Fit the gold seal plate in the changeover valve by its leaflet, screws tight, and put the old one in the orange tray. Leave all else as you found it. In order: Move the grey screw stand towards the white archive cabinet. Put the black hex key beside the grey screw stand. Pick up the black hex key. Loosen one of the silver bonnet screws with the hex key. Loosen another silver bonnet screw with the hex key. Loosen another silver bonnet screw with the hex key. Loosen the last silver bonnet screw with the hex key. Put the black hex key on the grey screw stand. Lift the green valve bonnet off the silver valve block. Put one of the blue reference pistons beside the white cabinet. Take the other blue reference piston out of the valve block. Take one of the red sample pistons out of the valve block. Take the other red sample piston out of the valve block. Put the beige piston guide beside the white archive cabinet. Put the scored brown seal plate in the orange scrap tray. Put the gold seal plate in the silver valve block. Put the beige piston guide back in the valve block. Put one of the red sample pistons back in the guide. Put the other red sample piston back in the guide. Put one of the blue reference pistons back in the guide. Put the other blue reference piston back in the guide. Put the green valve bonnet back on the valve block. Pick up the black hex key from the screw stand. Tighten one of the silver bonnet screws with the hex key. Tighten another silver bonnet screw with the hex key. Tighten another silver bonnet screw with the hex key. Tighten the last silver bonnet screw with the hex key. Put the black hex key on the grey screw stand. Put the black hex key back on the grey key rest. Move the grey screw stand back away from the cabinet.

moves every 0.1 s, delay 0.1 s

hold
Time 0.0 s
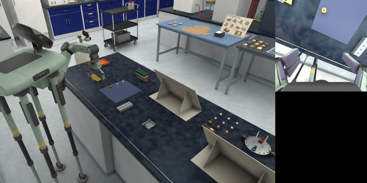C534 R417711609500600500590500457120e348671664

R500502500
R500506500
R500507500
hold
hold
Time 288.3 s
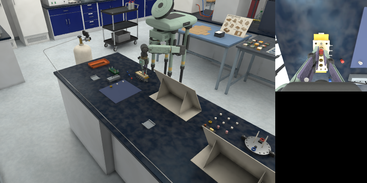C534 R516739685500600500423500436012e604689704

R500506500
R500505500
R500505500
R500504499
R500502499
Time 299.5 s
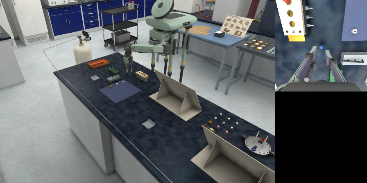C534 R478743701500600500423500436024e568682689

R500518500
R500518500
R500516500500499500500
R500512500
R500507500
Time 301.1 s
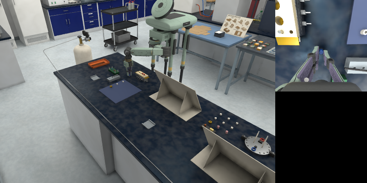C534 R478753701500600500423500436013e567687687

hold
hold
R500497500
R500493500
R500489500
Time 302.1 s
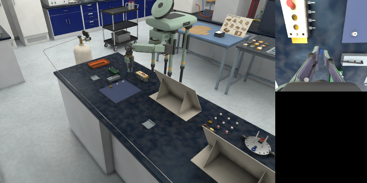C534 R482739700500600500423499436012e570682689

R551475488
R554488487
R546503489
R532515493
R517520496
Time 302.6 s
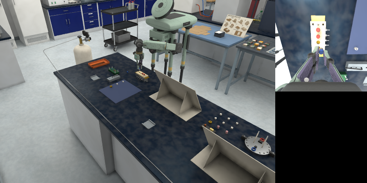C534 R506732694499600500423499436012e594682700

R506518499
R501513500
R500508500
R500504500
R500501500
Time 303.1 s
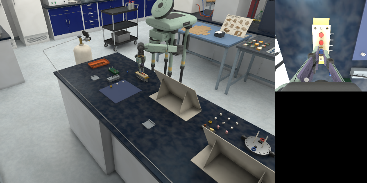C534 R509739694500600500423500436012e598687701

hold
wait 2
R500501500
R500503500
R500505500
R500506500
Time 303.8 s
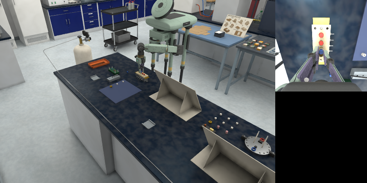C534 R509740694500600500423500436012e598687701

R500506500
R500505500
R500504500
hold
hold
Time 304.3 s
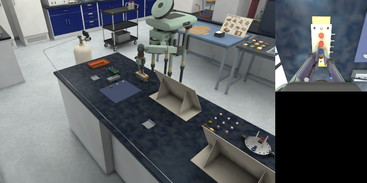C534 R509742694500600500423500436012e599689700

R500500500
hold
hold
hold
hold
hold
R500500500500500500511
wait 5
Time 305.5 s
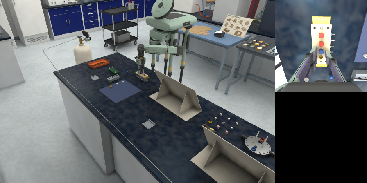C534 R509742694500600500423500436024e599689700

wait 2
R500497500
R500493500
R500490500
R498488501
R489485507
R476484515
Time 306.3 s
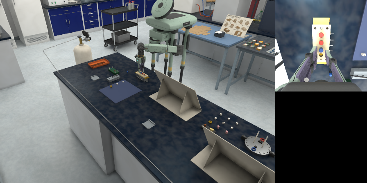C534 R508739694500600500423500436024e598687701

R462489524
R453495530
R449502533
R450508531e444498481
R458513527e449511482
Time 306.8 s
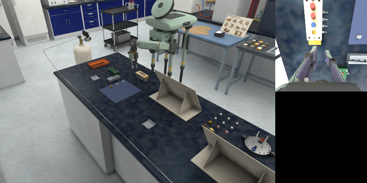C534 R489734706500600500423500436024e577679693

R467516521e461513487
R479517514
R489516507
R496510503
hold
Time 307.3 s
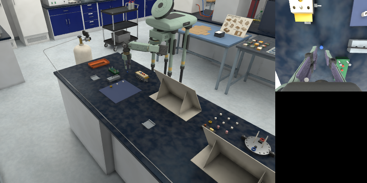C534 R473742716501600500423500436024e559683687

hold
hold
hold
R499506500
R499513500500501500500
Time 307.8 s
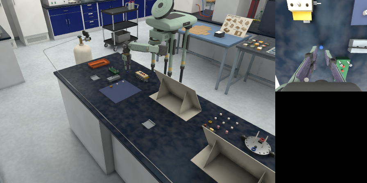C534 R473743716500600500423500436024e559683687

R499518500
R500520500
R500517500
R500513500
hold
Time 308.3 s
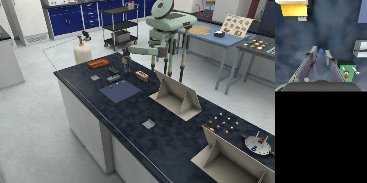C534 R473752716500600500423500436024e558687686

hold
R501500500
hold
R500500500500500500476
hold
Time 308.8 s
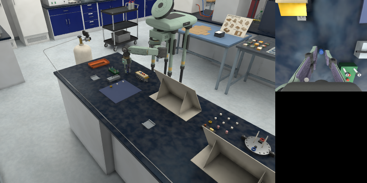C534 R473753716500600500423500436024e558688685

hold
hold
hold
hold
hold
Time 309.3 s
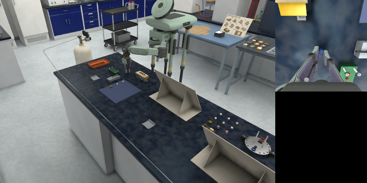C534 R473753716500600500423500436013e558687685

hold
hold
hold
R500497500
R500493500
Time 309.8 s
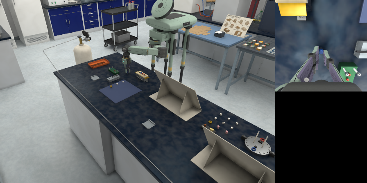C534 R473753716500600500423500436012e558687685

R500490500
R501486499
R503478498
R508471495
R519467489
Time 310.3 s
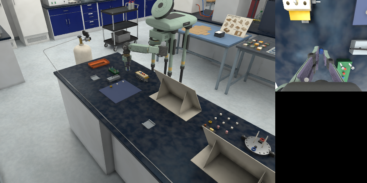C534 R474744716500600500423500436012e559684686

R529467483
R539471478
R545480475
R546490474
R543499476
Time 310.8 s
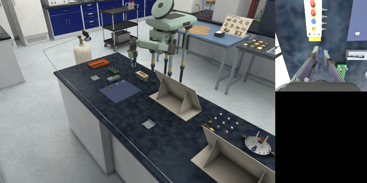C534 R492730705499600500423499436012e578682692

R533509482
R522516487
R511518493
R504517498
R500513500
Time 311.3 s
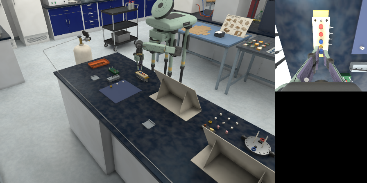C534 R505736698500600500423500436012e594690697

R500508500
R500504500
hold
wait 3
R500501500
R500503500
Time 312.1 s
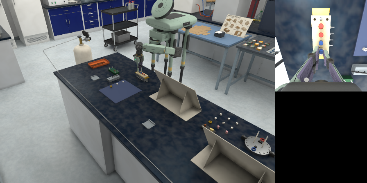C534 R505739698500600500423500436012e594691697

R500505501
R500506501
R500506500
R500505499
R500504500
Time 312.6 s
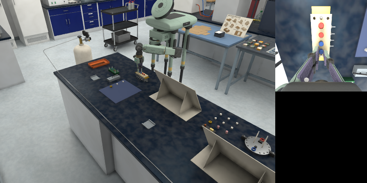C534 R505742698500600500423500437012e594693696

hold
R500500500
hold
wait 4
R500500500500500500511
hold
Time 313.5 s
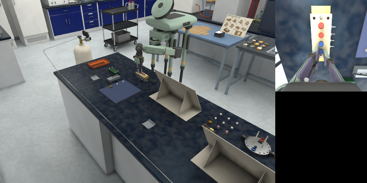C534 R505742698500600500423500436013e594693696

hold
hold
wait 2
R500497500500500501540
R500493500500500501540
R500490500500500500540
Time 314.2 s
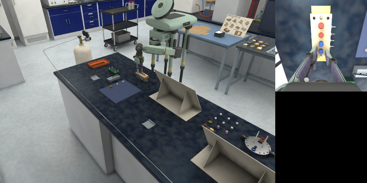C534 R505742698500600500423500436024e595693697

R498488501500500499540
R487485505500500500540
R473484510500500500540
R457488515500500500540
R446494519500500500534
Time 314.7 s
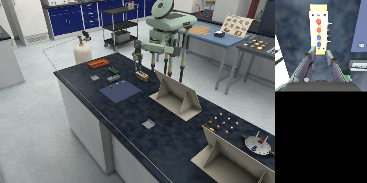C534 R499735700499600500423500436034e589688695

R441498521
R440499522
R440500522
R439500523
R440501522
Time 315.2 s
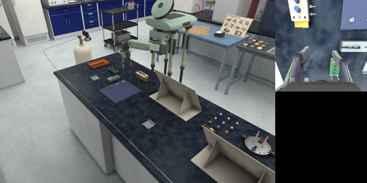C534 R469733711500600500423500436068e555680687

R441503521500500501500
R450508518
R460511515
R473513509
R484513505
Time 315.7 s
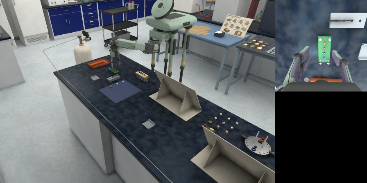C534 R441735722501600500423501436068e526680691

R493509502
hold
hold
hold
hold
R500507499
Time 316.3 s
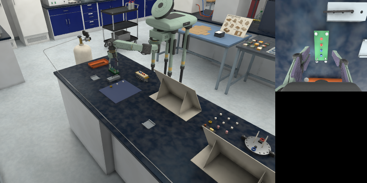C534 R437739723500600500423500436068e521681691

R500515499
R500521499
R500524500
R500524500
R500521500
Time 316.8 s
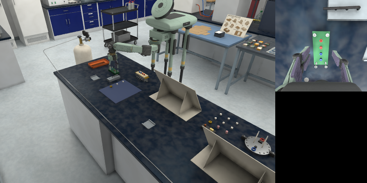C534 R437747723500600500423500436068e521685690

R500517500
R500512500
hold
R500502500
hold
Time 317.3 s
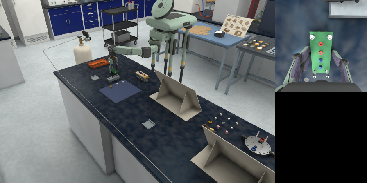C534 R437755723500600500423500436068e521689689

hold
R500500500500500500460
R500500500500500500460
R500500500500500500460
R500500500500500500460
R500500500500500500460
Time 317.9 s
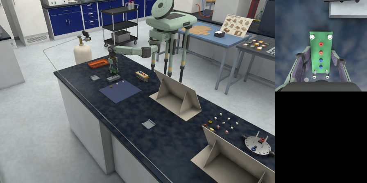C534 R437755723500600500423500436056e521689689

R500500500500500500490
R500500500500500500490
R500500500500500500490
hold
hold
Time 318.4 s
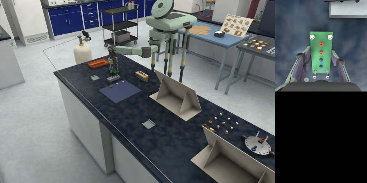C534 R437755723500600500423500436056e521689689

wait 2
R500495500
R500489500
R500481500
R501477499
R506471497
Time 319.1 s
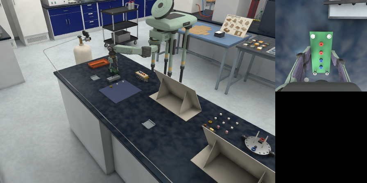C534 R437751723500600500423500436056e521687690

R513467494
R527465488
R539467483
R548473479
R553478477
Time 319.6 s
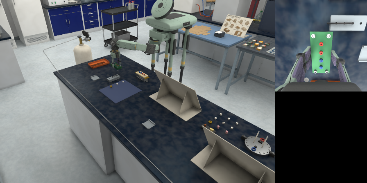C534 R447735718499600500423499436056e533680689

R556485476
R557488475
R556493475
R557496475
R557498476
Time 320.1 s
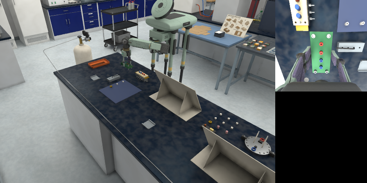C534 R476728706499600500423499436056e565680689

R558499475500499499500
R553501477
R547504479e545505522
R538509483e536496523
R528513488e526500517
